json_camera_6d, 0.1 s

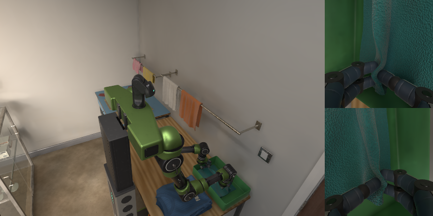R 492 584 1462, 42 49 76, 74 -68 3, 0, tips 0 -5 141, 12 10 145, -12 10 145. L 377 488 1611, 50 58 64, -74 67 -4, 0, tips 0 6 141, 12 -10 145, -12 -9 144. Base. Camera 1349, 3 -84 -54
{"right": {"position": [0.492, 0.584, 1.462], "rotation": [-0.533, -0.549, 0.644, 0.735, -0.677, 0.031], "gripper": 0.000, "thumb": [0.000, -0.005, 0.141], "index": [0.012, 0.010, 0.145], "middle": [-0.012, 0.010, 0.145]}, "left": {"position": [0.377, 0.488, 1.611], "rotation": [0.454, 0.456, -0.766, -0.738, 0.674, -0.037], "gripper": 0.000, "thumb": [0.000, 0.006, 0.141], "index": [0.012, -0.010, 0.145], "middle": [-0.012, -0.009, 0.144]}, "base": [0.000, 0.000, 0.000]}

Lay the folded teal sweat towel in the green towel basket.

{"right": {"position": [0.507, 0.594, 1.478], "rotation": [-0.531, -0.551, 0.643, 0.747, -0.663, 0.048], "gripper": 0.000, "thumb": [0.000, 0.017, 0.126], "index": [0.012, -0.012, 0.133], "middle": [-0.012, -0.012, 0.134]}, "left": {"position": [0.391, 0.497, 1.627], "rotation": [0.455, 0.454, -0.766, -0.750, 0.659, -0.055], "gripper": 0.000, "thumb": [0.000, -0.016, 0.127], "index": [0.012, 0.011, 0.134], "middle": [-0.012, 0.011, 0.134]}, "base": [0.000, 0.000, 0.000]}
